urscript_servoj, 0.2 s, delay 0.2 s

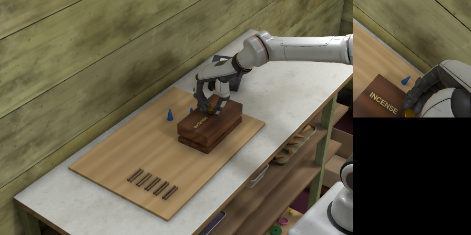R joints -5 -13 121 -7 37 -14, 564 66 109, 5 0 -100, 99 13 5, 14, tips 22 50 176, 34 84 178, 9 86 178, -15 61 80, -31 60 72. Torso joints 304. Camera -393 1241 1182, 55 -59 -59, -74 -68 -2
servoj([-0.0794, -0.2258, 2.1104, -0.1236, 0.6485, -0.2464])
rq_move(228)
set_thumb([0.022, 0.050, 0.176])
set_index([0.034, 0.084, 0.178])
set_middle([0.009, 0.086, 0.178])
set_ring([-0.015, 0.061, 0.080])
set_little([-0.031, 0.060, 0.072])
set_torso([0.304])

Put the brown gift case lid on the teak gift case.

servoj([-0.0831, -0.2175, 2.1316, -0.1282, 0.6165, -0.2297])
rq_move(255)
set_thumb([0.024, 0.072, 0.168])
set_index([0.032, 0.073, 0.174])
set_middle([0.008, 0.075, 0.173])
set_ring([-0.015, 0.062, 0.079])
